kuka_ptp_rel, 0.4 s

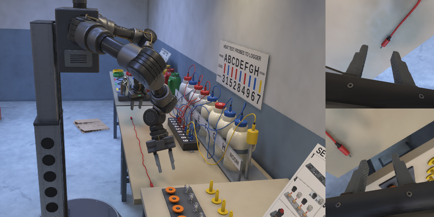R joints 74 57 -124 109 -60 -47 67, 385 -500 847, 19 -41 -89, 94 -17 28, 42. L joints 80 19 -131 112 -72 -21 115, 357 278 849, -5 34 -94, -95 -30 -6, 42. Torso joints 857. Base. Camera 118 -1598 1460, 20 93 -31, 98 -20 5

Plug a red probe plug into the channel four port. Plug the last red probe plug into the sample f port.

R: PTP_REL {A1 -4.69, A2 -13.28, A3 -5.18, A4 -5.25, A5 -14.89, A6 3.09, A7 13.58}
L: PTP_REL {A1 -5.26, A2 -9.76, A3 -5.73, A4 -9.45, A5 -5.55, A6 4.77, A7 -1.35}
